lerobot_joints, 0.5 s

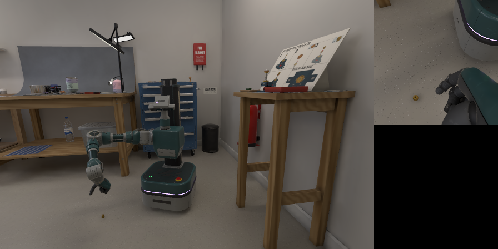R joints 102 58 -120 102 -79 99 78, 404 -339 261, 7 -55 -83, -87 37 -32, 46, tips 15 6 125, 15 91 126, 6 44 74, -10 40 66, -21 39 59. Torso joints 31. Base. Camera 1221 445 884, -95 -23 -20, -23 97 -2
{"j1.pos": 102.3, "j2.pos": 58.1, "j3.pos": -120.2, "j4.pos": 102.4, "j5.pos": -78.8, "j6.pos": 99.2, "j7.pos": 78.1, "grip.pos": 48, "thumb_x.pos": 15.4, "thumb_y.pos": 6.2, "thumb_z.pos": 124.6, "index_x.pos": 15.2, "index_y.pos": 90.8, "index_z.pos": 125.6, "middle_x.pos": 6.3, "middle_y.pos": 43.6, "middle_z.pos": 74.2, "ring_x.pos": -10.0, "ring_y.pos": 40.1, "ring_z.pos": 66.2, "little_x.pos": -21.2, "little_y.pos": 39.4, "little_z.pos": 59.5, "t1.pos": 31.4, "forward.pos": 0.0, "left.pos": 0.0, "turn_left.pos": 0.0}

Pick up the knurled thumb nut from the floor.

{"j1.pos": 98.8, "j2.pos": 76.3, "j3.pos": -118.2, "j4.pos": 108.9, "j5.pos": -81.5, "j6.pos": 81.1, "j7.pos": 72.2, "grip.pos": 27, "thumb_x.pos": 15.1, "thumb_y.pos": 15.7, "thumb_z.pos": 124.7, "index_x.pos": 14.9, "index_y.pos": 78.2, "index_z.pos": 125.6, "middle_x.pos": 6.1, "middle_y.pos": 43.2, "middle_z.pos": 74.0, "ring_x.pos": -10.1, "ring_y.pos": 40.2, "ring_z.pos": 66.4, "little_x.pos": -20.8, "little_y.pos": 39.0, "little_z.pos": 59.2, "t1.pos": 31.4, "forward.pos": 0.0, "left.pos": 0.0, "turn_left.pos": 0.0}
